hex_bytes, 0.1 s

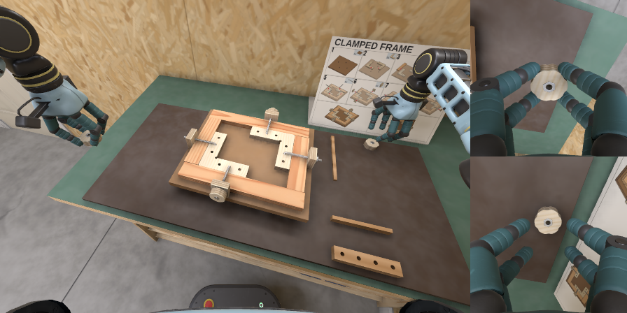R 474 448 449, 0 100 0, 0 0 100, 38, tips 19 -27 131, 19 27 131, -19 27 132, -19 -27 131. L -342 331 320, 0 100 0, -100 0 0, 18, tips 19 17 130, 19 -17 130, -19 -16 130, -19 17 130. Base. Head 0 52. Camera 529, 0 79 61, 100 0 0

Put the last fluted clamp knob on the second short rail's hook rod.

80D7F5840800800800A92800800800800800800800800800800800800800800800800800800F97800800800800800800800800800800800800800800800800800
